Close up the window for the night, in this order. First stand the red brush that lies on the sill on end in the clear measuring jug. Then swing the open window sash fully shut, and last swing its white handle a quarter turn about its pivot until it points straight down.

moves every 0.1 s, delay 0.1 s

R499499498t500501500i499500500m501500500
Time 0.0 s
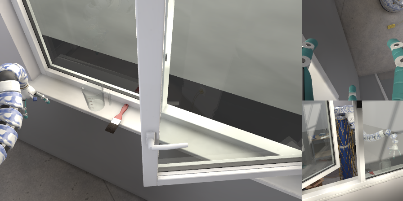C547 R331770492500600500406500466142t500418647i571541647m429541647e347708429

R500501500500499498500t500512500i490494500m510494500
R502503504500499496500
R507507510500497491500t500510499i491495499m509495499
R512511518500495485500t500507499i491495499m509495499
R517514522500493478500t500506500i490495500m510495500e442509516
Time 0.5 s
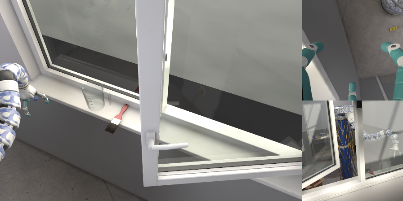C547 R333772494505600499407505465121t500431647i559534647m441534647e344708430

R518515522500491473500t500505500i490494500m510494500e429508514
R520515516500489469500t500506500i489494500m511494500e432514506
R521512509501487467500t500507500i490494500m510494500e443523497
R523510502503487468500t500508500i490494500m510494500
R523510496505487470500t500509500i490494500m510494500
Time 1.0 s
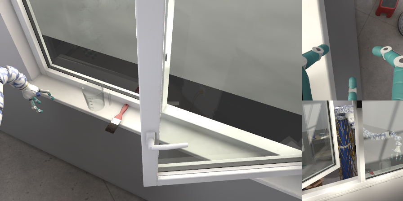C547 R342778502541591502420537453090t500442646i544525647m456525647e321713434

R523509492506488473500t500509500i490494500m510494500
R521509490507489477500t500509500i496497500m504497500
R522509488507491481500t500511500i496497500m504497500
R521507488507492484500t500512500i497498500m503498500
R521508487507493486500t500503500i494497499m506497499
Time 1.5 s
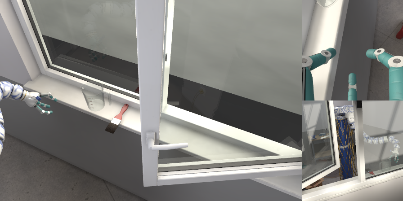C547 R351781500565574516443562447067t500455647i534520647m466520647e319730424

R524508484508493486500t500512497i480489494m520489494
R528508482510493486500t500504499i496498499m504498499e534550465
R534509478510493486500t500502500i505503501m495503501e535556460
R540509474512493487500t500498502e538559453
R548508469514494487500e542557445
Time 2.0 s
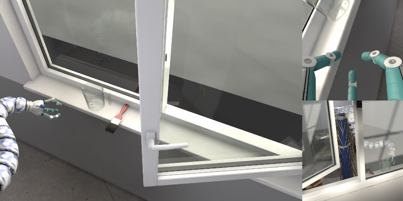C547 R363785494577555532464579450050t500465646i528516646m472516646e332747411

R554507465516496487500m498501501e543553442
R557505462516498487500e545544443
R559504460516500487500
R559502460516501487500
R560501460516502487500
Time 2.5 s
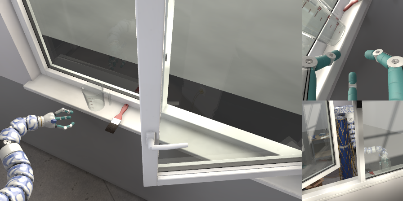C547 R385787481583533545481593467056t500464647i531518646m469518647e349766390

R560499461516503488500
R560497461515505489500
R560495462515507490500
R556492465514509491500
R551491468512509493500
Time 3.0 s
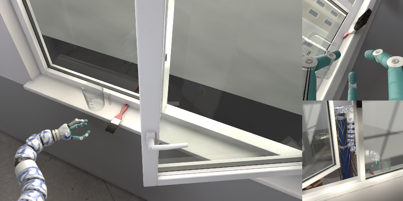C547 R408786467588512546493599487056t500464647i531518646m469518647e369773373

R540492474509508494500
R528494480506506496500e511504491
R515495488
R507497494502502499500
hold
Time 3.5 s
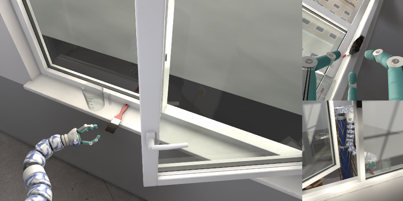C547 R424783457593500538500600499056t500464647i531518646m469518647e376774368

hold
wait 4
R498498498
hold
hold
hold
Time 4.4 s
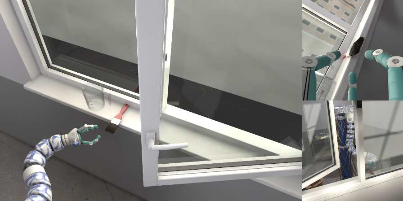C547 R424783457593500537500600500056t500464647i531518646m469518647e376774368

R504501500t500502500i499499501m502499500
R510504503t500504499i497498500m504498499
R520507507t500509498i490494498m511494497
R528508510t500499500i499500500m501500500
R533505512t500497501m497502501
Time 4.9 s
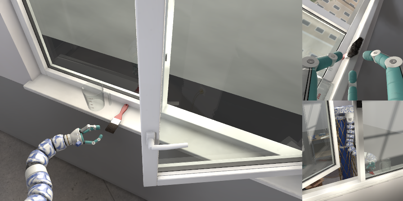C547 R427784458593500537500600500047t500469646i528516646m473515646e377775368

R534502513t500496501m495503501
R533499510
R528497509i501500500
R520495507
R514495504
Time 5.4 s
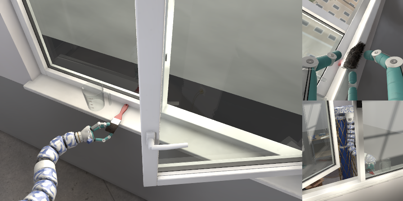C547 R441785464593500537500600500052t500466647i529517647m471517646e381773372

R508496502
hold
hold
hold
hold
Rt500516501i490495500m510494500
